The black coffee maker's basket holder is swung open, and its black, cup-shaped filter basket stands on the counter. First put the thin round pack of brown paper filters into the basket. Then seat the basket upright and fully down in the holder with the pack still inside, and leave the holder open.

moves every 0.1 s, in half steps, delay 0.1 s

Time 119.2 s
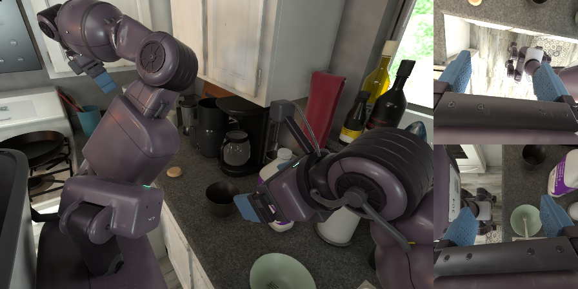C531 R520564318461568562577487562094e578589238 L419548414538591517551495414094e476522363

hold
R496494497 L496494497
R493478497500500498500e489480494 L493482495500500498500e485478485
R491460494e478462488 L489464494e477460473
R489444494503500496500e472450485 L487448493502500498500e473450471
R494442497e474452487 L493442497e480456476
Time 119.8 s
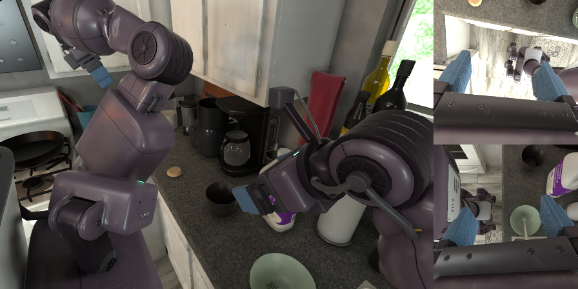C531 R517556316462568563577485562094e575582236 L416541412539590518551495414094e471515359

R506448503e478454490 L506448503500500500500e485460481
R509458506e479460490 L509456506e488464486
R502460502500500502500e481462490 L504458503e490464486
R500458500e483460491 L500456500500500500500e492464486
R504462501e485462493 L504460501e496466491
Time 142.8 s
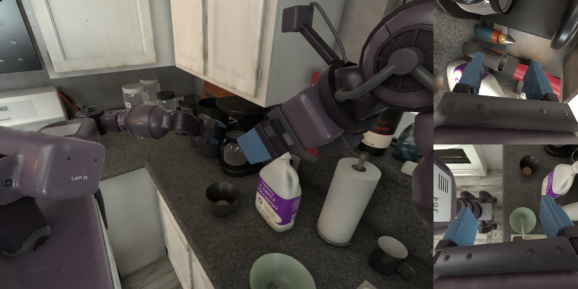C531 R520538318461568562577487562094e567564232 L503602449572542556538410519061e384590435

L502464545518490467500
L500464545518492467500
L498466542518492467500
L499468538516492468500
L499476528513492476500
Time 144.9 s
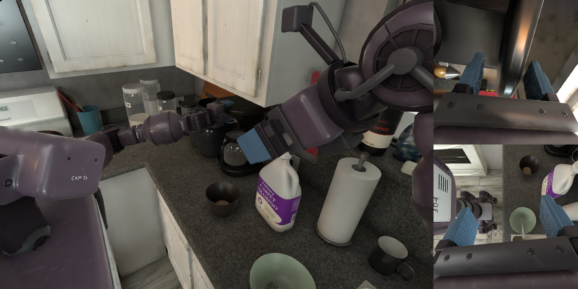C531 R520538318461568562577487562094e567564232 L515591477573501568501400500061e397608434

hold
L500500500
hold
L500500500500500500460
L500500500500500500460
L500500500500500500460
hold
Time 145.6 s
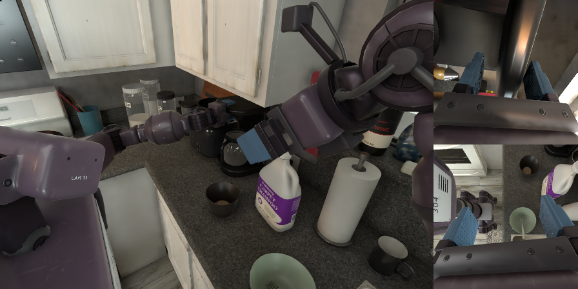C531 R520538318461568562577487562094e567564232 L516591478573501568501400500060e398608434

L500500500500500500460
L500504500500500500468
L500510500
hold
hold
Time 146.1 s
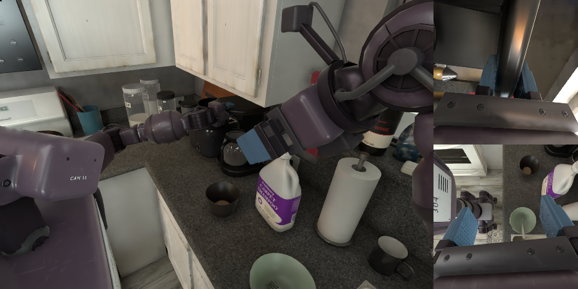C531 R520538318461568562577487562094e567565232 L516590478573500568500400500027e398607434

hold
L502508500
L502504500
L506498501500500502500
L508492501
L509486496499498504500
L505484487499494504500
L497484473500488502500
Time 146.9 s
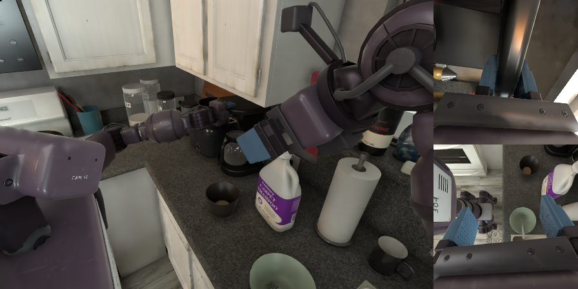C531 R520538318461568562577487562094e567565232 L517589477572502569502400500027e399606435

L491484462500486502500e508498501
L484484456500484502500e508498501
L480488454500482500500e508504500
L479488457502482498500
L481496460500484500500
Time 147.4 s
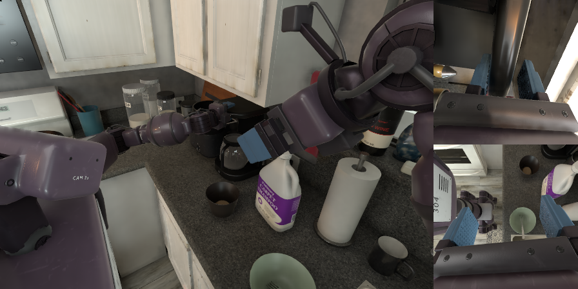C531 R520538318461568562577487562094e567564232 L514587467561501580502400501049e402608434

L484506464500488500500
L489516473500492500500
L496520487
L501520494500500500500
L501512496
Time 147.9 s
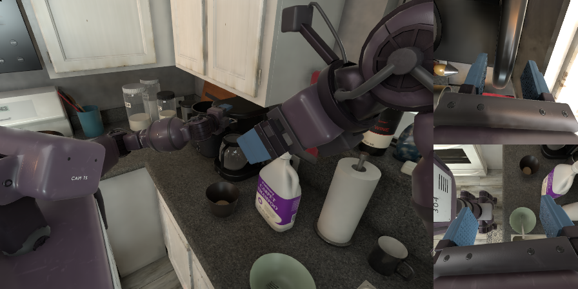C531 R520538318461568562577487562094e567565232 L512590462556501583501400500052e403612433

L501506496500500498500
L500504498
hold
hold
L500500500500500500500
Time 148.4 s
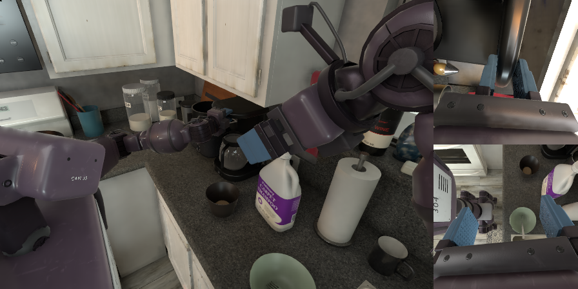C531 R520538318461568562577487562094e567565232 L512590461556500583500400499027e403612433

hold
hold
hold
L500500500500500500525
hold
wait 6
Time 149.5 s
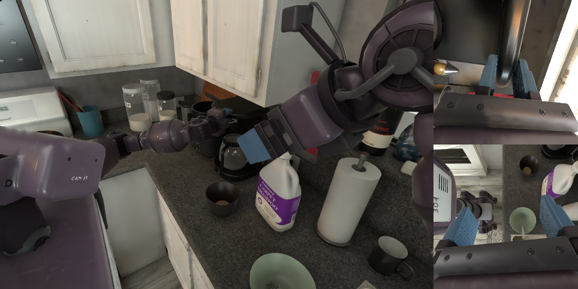C531 R520538318461568562577487562094e567565232 L512590461556500583500400499028e403612433

hold
hold
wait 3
L501502504
L504506509500502500500
L507506516500504500500
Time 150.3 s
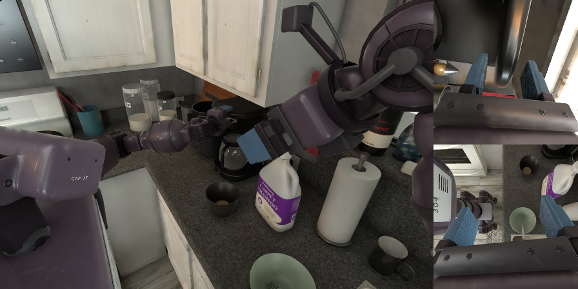C531 R520538318461568562577487562094e567565232 L512590462556500583500400499052e403612433

L510502520500506500500
L514496525500506500500
L514496525500508500500
L512498521
L507498516500504500500
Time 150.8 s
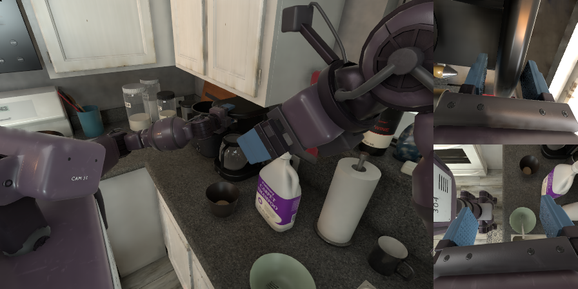C531 R520538318461568562577487562094e567565232 L515590468560500580500400500052e403611434

L505498507
hold
hold
L500500500500500500460
L500500500500500500460
L500500500500500500460
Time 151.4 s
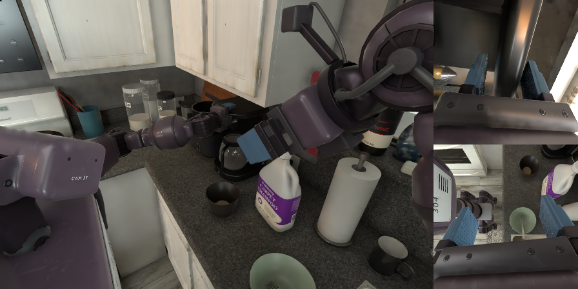C531 R520538318461568562577487562094e567565232 L516590468561500579500400500046e403611434

L500500500500500500460
L500500500500500500468
hold
L500502500500500500500
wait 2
L502500500
L504496501
L504492501500500502500
L506488499498498502500
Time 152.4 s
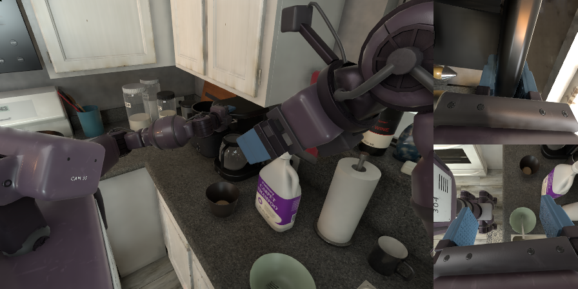C531 R519538318461568562577487562094e567565232 L516590468561500579501400500027e404610434

L500486492497496504500
L491486482500494502500
L479488474500494502500
L473488469497492504500
L477492473500492502500
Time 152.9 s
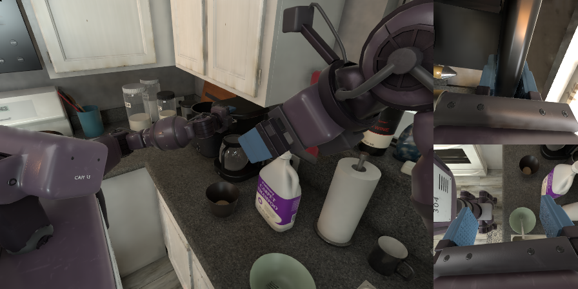C531 R520538318461568562577488562094e567564232 L516590466559501581501400500027e404611434

L485500481
L488504488502498502500
L490508490
L491510492500498502500
L493510497
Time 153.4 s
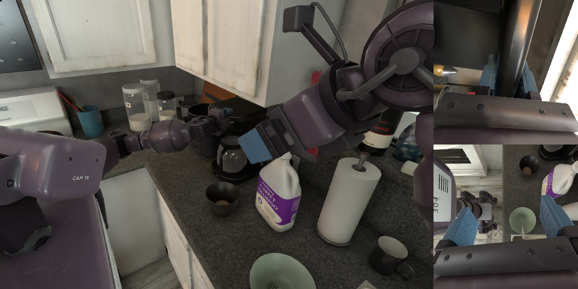C531 R520538318461568562577487562094e567564232 L513590462557499582499400499027e403613433

hold
hold
L498500500500500500500
hold
L498500500
hold
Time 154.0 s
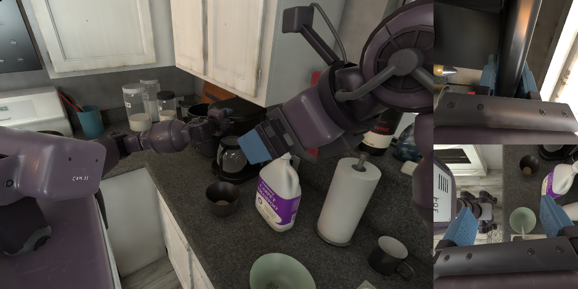C531 R520538318461568562577488562094e567565232 L513590462557499582499400499027e403613433

hold
L498498500500500500500
hold
hold
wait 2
L496498497500500500528
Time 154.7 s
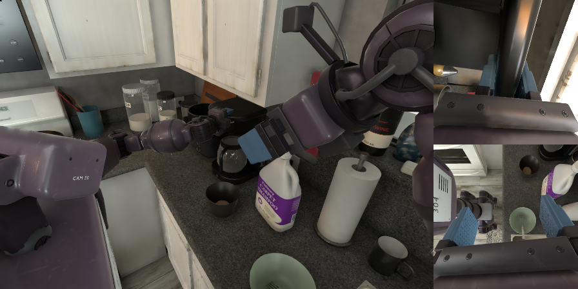C531 R520538318461568562577487562094e567565232 L513590462557499582500400499027e403613433

hold
hold
hold
L500504500500500500500
hold
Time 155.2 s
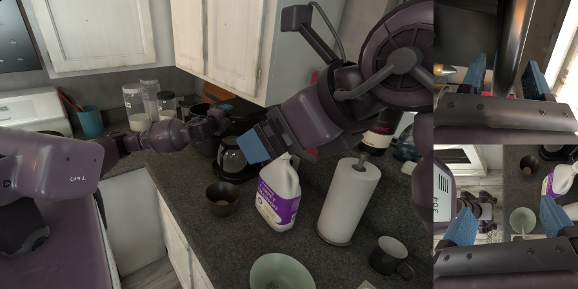C531 R520538318461568562577487562094e567565232 L513589461557499582500400499055e403612433

hold
hold
L495504495
L487510483498498502500
L472510464
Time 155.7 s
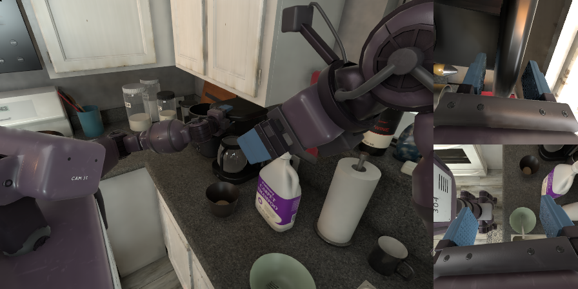C531 R520538318461568562577487562094e567565232 L512591460556500583500400500055e402613433

L458506443
L452506432496502501500
L456514429490504500500
L469526435482506499500
L484538444474508499500
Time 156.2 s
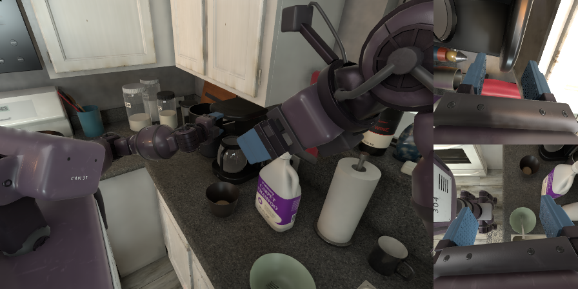C531 R520538318461568562577487562094e567565232 L502593445558504582500400504055e396614432

L494546454467510500500
L500550457465512500500
L501552460464514499500e490520490
L502552458464514499500
L502550458464514499500
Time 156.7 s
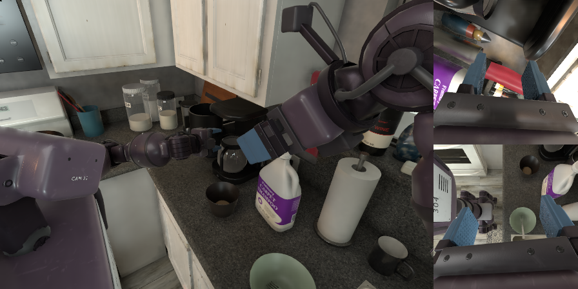C531 R520538318461568562577487562094e567565232 L501606432566528569501407536055e393621428

L500552457462514499500
L500550457462514499500
L500550457464514499500
L502548458464512499500
L502550458464512499500
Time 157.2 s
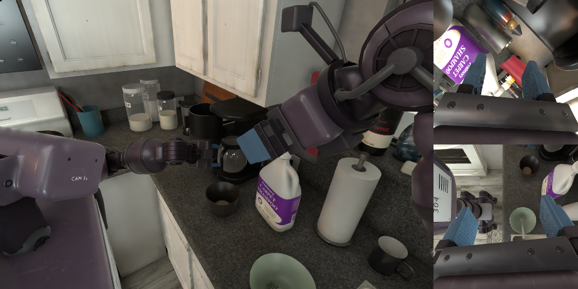C531 R520538318461568562577487562094e567565232 L502619421574546549506423564055e390628424

L500550455464514497500
L498550455464514497500
L498548457464514499500
L500548457464514499500
L502548458464514499500
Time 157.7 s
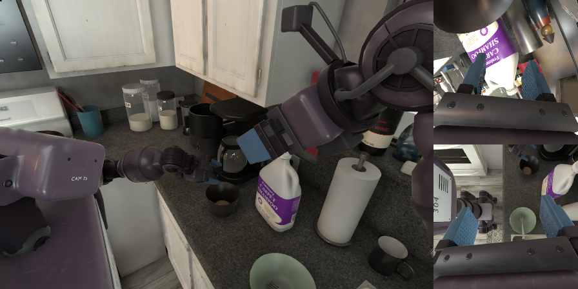C531 R520538318461568562577487562094e567565232 L502632410579556523513447584055e385635418

L500546455464514499500
L500544455464514499500
L500542459465512500500
L498536465472510499500
L499526475480508498500
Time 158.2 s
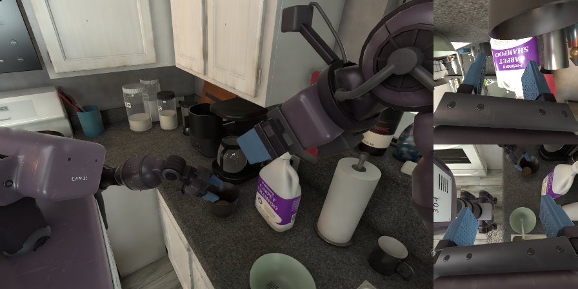C531 R520538318461568562577487562094e567565232 L502643400581559497522474594055e382639414

L499516486488506500500
L501506494
hold
hold
hold
L502504500
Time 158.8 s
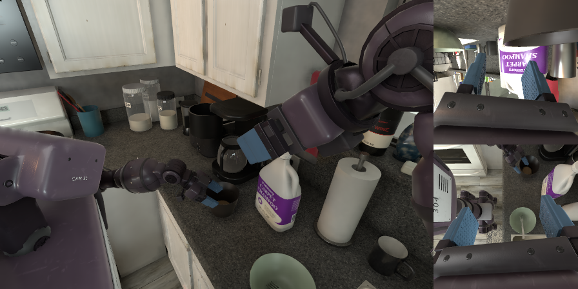C531 R520538318461568562577487562094e567565232 L502645398581558492525479595055e381640413

L506512501
L512526500
L516534501
L518540501
L518538501
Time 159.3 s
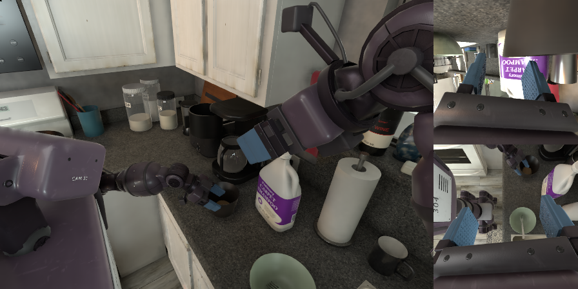C531 R520538318461568562577487562094e567565232 L505652398581558492525479595055e383643411

L514530501
L508520501
hold
L500504500
hold
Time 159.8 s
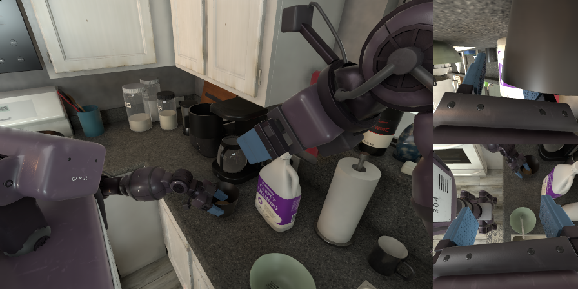C531 R520538318461568562577487562094e567565232 L507657398581558492525479595055e384645410

hold
L500500500500500500460
L500500500500500500460
L500500500500500500460
L500500500500500500460
L500500500500500500462
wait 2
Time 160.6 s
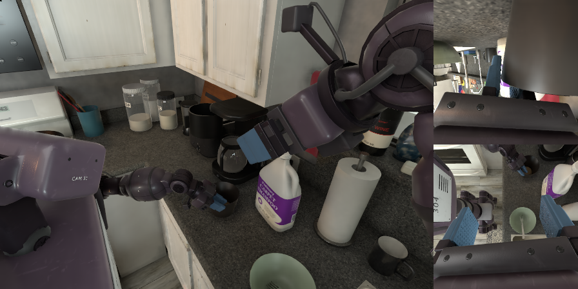C531 R520538318461568562577487562094e567565232 L507656398581558492525479595010e384645410

hold
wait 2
Re496488487
Re490470466
Re485456452
Re479450449
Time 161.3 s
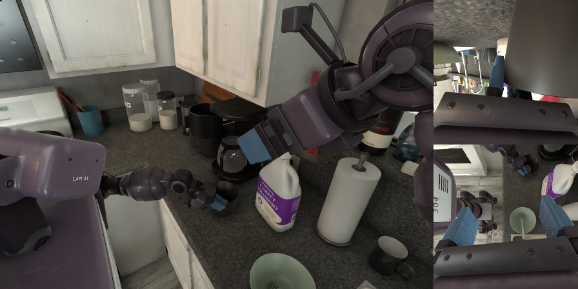C531 R520538318461568562577487562094e565560227 L507657398581558492525479595010e384645410

Re477450449
Re476452455
Re475454459
Re474454465
Re474456467
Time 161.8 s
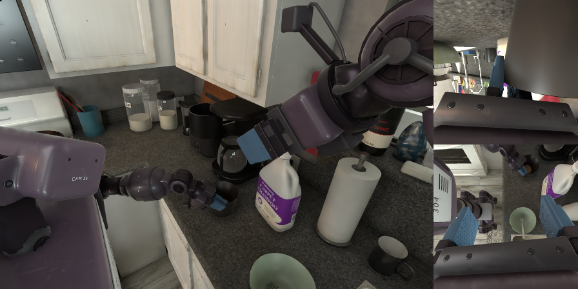C531 R520538318461568562577488562094e559547216 L507657398581558492525479595010e384645410

Re473458471
Re473458472
Re472460474
R500498500e473462479
Re473464481
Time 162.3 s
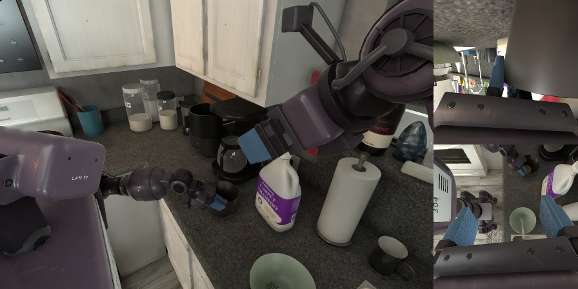C531 R520538318461568562577488562094e554538210 L507656398581558492525479595010e384645410

Re473464483
Re474466485
Re476468489
Re474468487
Re474470489
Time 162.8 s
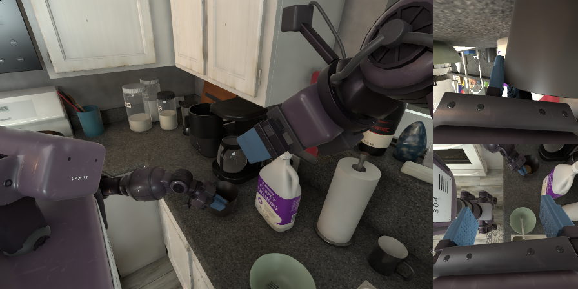C531 R520538318461568562577488562094e546528206 L507657398581558492525479595010e384645410

Re474470489
Re475470491 L500498500
R499502508502502502500 L500490502
R495504515503506507500 L498478502
R492510531503512515500e503494515 L493454507502500502500
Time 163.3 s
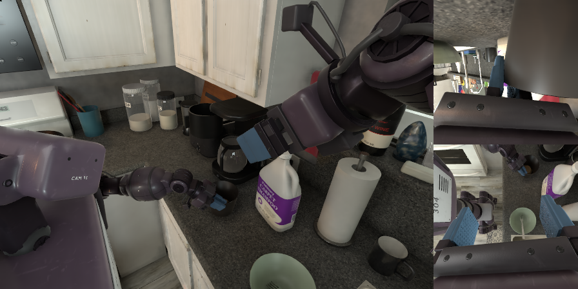C531 R519538319461567563578488562094e542523205 L507655398581558492525479595010e384644410

R489514547506516522500e507492526 L486432512503500507500
R485518560507520528500e512490535 L475414516506500513500
R484520566509522530500 L464406518505502517500
R485520568508524532500 L458404517507504520500e500420555
R485520568508524532500 L454406518508504520500
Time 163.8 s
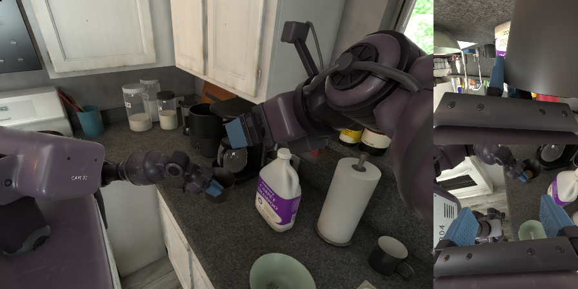C531 R516542332459555572588503548094e545521213 L501636402575566493527479594010e385629422

R485520570508524532500 L454406518508502522500
R485520570508524532500 L454404520508502522500
R485520568509524530500 L454404518506502522500
R485520568509524530500 L454404520508502522500
R485520568508524532500 L454404520508502524500
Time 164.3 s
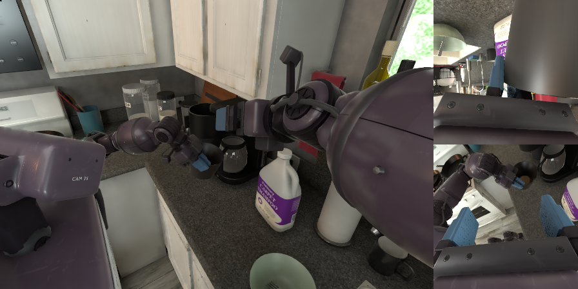C531 R512548350462539584592526530094e547518228 L489611406562579496532479592010e383605432

R485520568508524532500 L454404520508504524500e499410518
R487520567510524532500 L454404520506504522500e496418511
R487520569511524530500 L453402522506502522500e497416507
R487522569508524532500 L456406526508502522500
R487520569508524532500 L461414533508502522500
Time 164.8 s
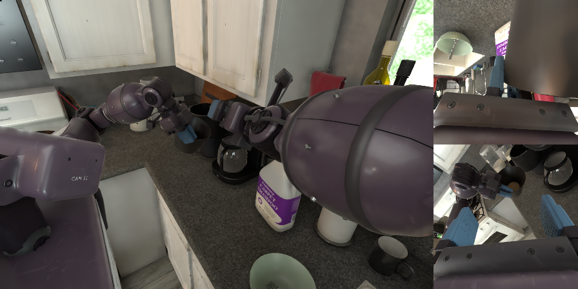C531 R509552365470525592587547515094e547516243 L478589410547588500538480591010e383587435

R487522567508526532500 L470434549508502524500
R487522567509524530500 L481454570508502524500e497430493
R487522567509524530500 L493474590507504526500e501436494
R489522567508524532500 L499488604509502526500e513454498
R487522567508524532500 L504494611509502526500e524466502
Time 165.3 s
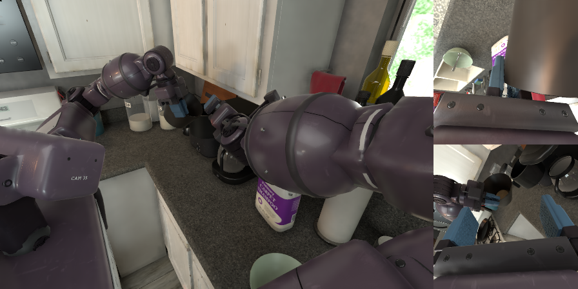C531 R505558384488511599570571501094e546520269 L471573427525597505545484588010e383567434

R487524567508524532500 L505498613510502524500e530470504
R487522567509524530500 L505496613510502524500e536472505
R488522565509524530500 L504496611512502525500e540476505
R488522565509524530500 L504494607512502525500e544472504
R488524565508524532500 L506496599510502522500e544470502
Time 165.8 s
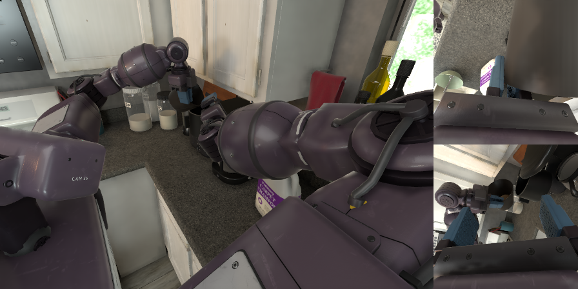C531 R502564401507503600547588494094e542529291 L471572455504599512549488586010e392560435

R488524563508524532500 L504496578509502518500e540482503
R488522563509524530500 L504498554506502513500e528486501
R486522563509524530500 L503500529505502507500
R486526563508524532500
R489524561509522530500
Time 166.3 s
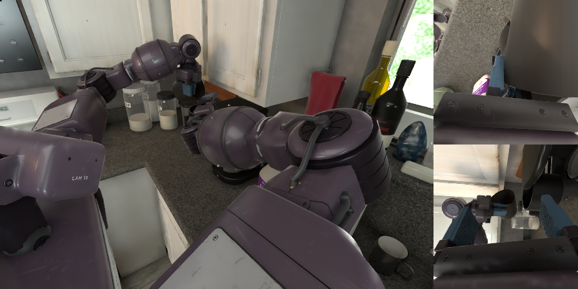C531 R499569416525501597523597493094e535539306 L471572470492598516552491585010e398556436

R491522557507520528500e463564558
R492518545506516522500
R494514529505512515500
R497506516502506509500
hold
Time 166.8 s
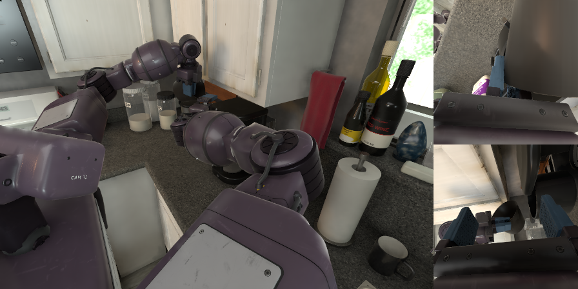C531 R496575430541503591499600497094e526553319 L471572470492598516552490585010e399556436

R500500500500500500500
hold
hold
L506506503503500507500
L515516505506500513500e528498503
L527530507508500522500e542490502
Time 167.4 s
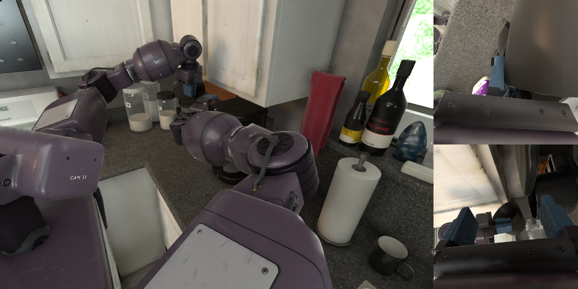C531 R496575430541504591498600497094e526553319 L473573471488598518552491585010e401556436

L533538510511500529500e553486500
L533538506511500527500e557490500
L532530502509500518500e545490498
L527524495504500509500e529484495
L522522492
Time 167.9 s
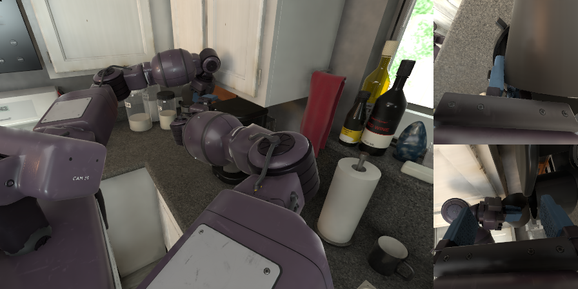C531 R496575430541504591498600497094e526553319 L480581472471593524553495584010e411554436

L520522492
L520522492498500498500
L522520490497502493500
L520518492498500491500
L516518493493500484500
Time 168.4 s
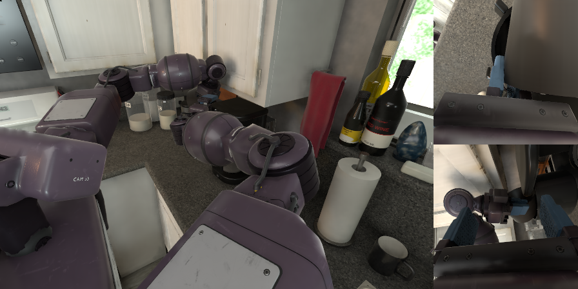C531 R496575430541504591498600497094e526554319 L485586470472593523553495584010e415554436

L513516494488500475500
L509510498487502473500
L503506496486502479500
L500502498490502488500
hold
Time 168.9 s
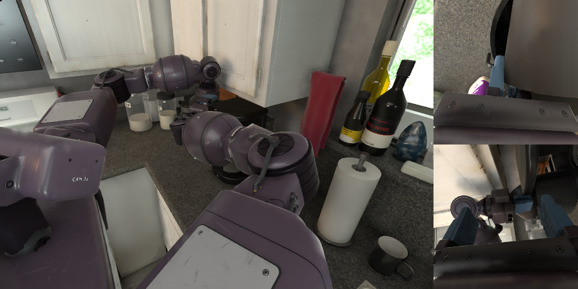C531 R496575430541504591498600497094e526554319 L488590469491599513553494585010e411556437

hold
L500500500500500500500
hold
L498500500495502493500
L498502500490504486500
L496504499486504479500
L498506500484504475500
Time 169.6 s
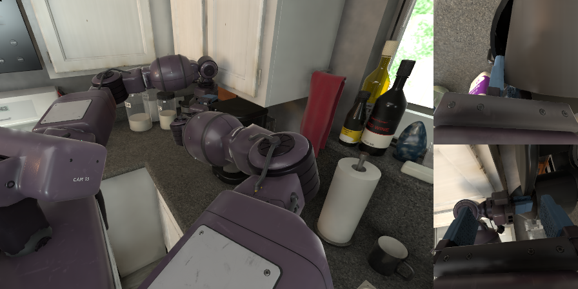C531 R496575430541504591498600497094e526554319 L487590469498600509554494584010e407557437

L496506499482504474500
L496506501480504478500
L493504503479504480500
L495504503477502483500
L493502505476502485500
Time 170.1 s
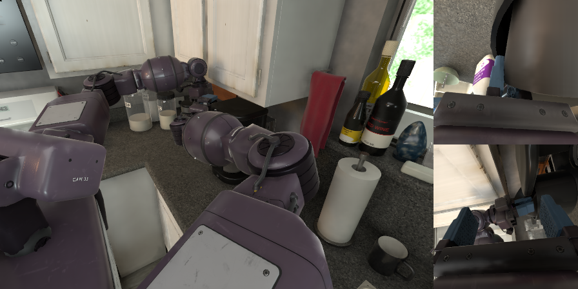C531 R496575430541504591498600497094e526554319 L486591469518598492556496583010e400559437

L493502505476504487500e496504501
L491502504478504488500
L493502505479504490500
L493504505479504490500
L493502505481504490500
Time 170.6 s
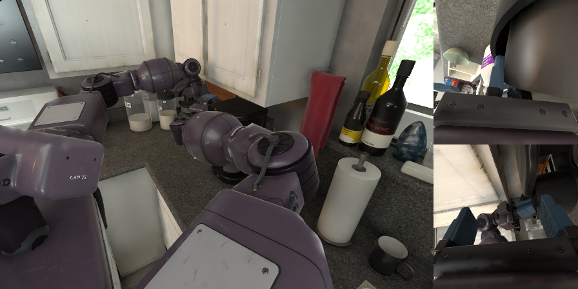C531 R496575430541504591498600497094e526553319 L485592470529591472560506580010e400561437

L491502504483504491500
L491500504483506491500
L493502505483506491500
L493504505484506489500
L493502503486506489500
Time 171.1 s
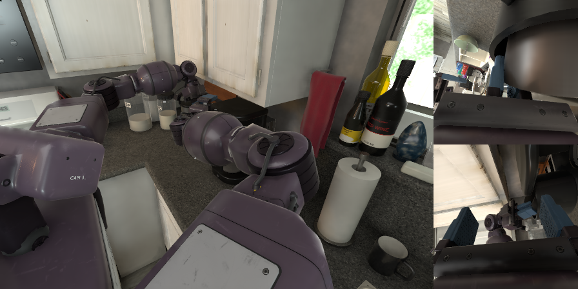C531 R496575430541504591498600497094e526553319 L483592471535584458564512576010e400564437

L493502503487504492500
L496500501493504495500
hold
hold
hold
